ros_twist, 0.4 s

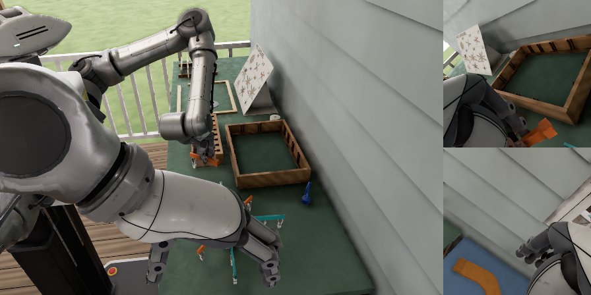R 443 -532 546, 0 0 -100, 100 0 0, 104, tips 9 -10 133, 25 112 135, 7 113 135, -11 113 131. L 454 86 210, 4 7 -100, -55 -83 -8, 1, tips 17 -40 134, 26 -57 136, 7 -58 135, -11 -46 60. Base. Camera 451 -730 852, 6 80 -59, 99 -10 -4

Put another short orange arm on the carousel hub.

right_twist: {linear: {x: -0.001, y: -0.001, z: 0.000}, angular: {x: 0.00, y: 0.00, z: 0.00}}
right_gripper: {position: 0.104}
right_thumb: {thumb_x: 0.000, thumb_y: 0.000, thumb_z: 0.000}
right_index: {index_x: 0.000, index_y: 0.000, index_z: 0.000}
right_middle: {middle_x: 0.000, middle_y: 0.000, middle_z: 0.000}
right_ring: {ring_x: 0.000, ring_y: 0.000, ring_z: 0.000}
left_twist: {linear: {x: -0.013, y: -0.249, z: -0.050}, angular: {x: 0.01, y: -0.01, z: -0.37}}
left_gripper: {position: 0.000}
left_thumb: {thumb_x: 0.000, thumb_y: 0.000, thumb_z: 0.000}
left_index: {index_x: 0.000, index_y: 0.000, index_z: 0.000}
left_middle: {middle_x: 0.000, middle_y: 0.000, middle_z: 0.000}
left_ring: {ring_x: 0.000, ring_y: 0.000, ring_z: 0.000}
cmd_vel: {linear: {x: 0.000, y: 0.000}, angular: {z: 0.000}}
